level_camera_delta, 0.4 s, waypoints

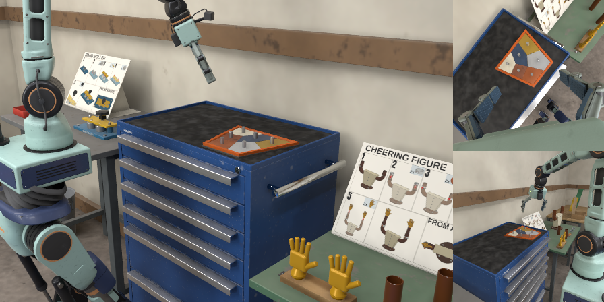R -51 277 1492, 42 90 6, 13 0 -99, 138. Base. Camera 501, 0 33 95, 100 0 0

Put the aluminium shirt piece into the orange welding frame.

R496495501500497501500 B500500500
